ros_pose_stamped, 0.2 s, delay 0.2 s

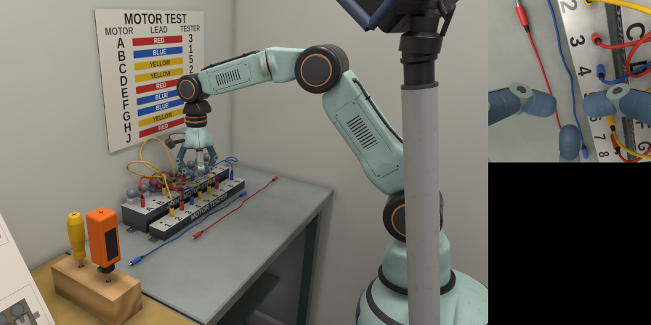R 526 56 137, -6 3 -100, 71 -70 -7, 24, tips 0 -20 133, 17 10 133, -17 10 133. Base. Camera -106 853 587, 48 -79 -37, -85 -53 3
pose: {position: {x: 0.5261, y: 0.0555, z: 0.1375}, orientation: {x: -0.921, y: -0.387, z: 0.023, w: 0.028}}
gripper: {position: 0.0242}
thumb: {thumb_x: 0.0000, thumb_y: -0.0204, thumb_z: 0.1330}
index: {index_x: 0.0174, index_y: 0.0102, index_z: 0.1328}
middle: {middle_x: -0.0171, middle_y: 0.0100, middle_z: 0.1329}
base: {forward: 0.0000, left: 0.0000, turn_left: 0.000}

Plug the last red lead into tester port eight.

pose: {position: {x: 0.4999, y: 0.0813, z: 0.1152}, orientation: {x: -0.963, y: -0.254, z: 0.031, w: 0.081}}
gripper: {position: 0.0241}
thumb: {thumb_x: 0.0000, thumb_y: -0.0208, thumb_z: 0.1329}
index: {index_x: 0.0182, index_y: 0.0105, index_z: 0.1328}
middle: {middle_x: -0.0170, middle_y: 0.0099, middle_z: 0.1330}
base: {forward: -0.0001, left: 0.0000, turn_left: 0.000}
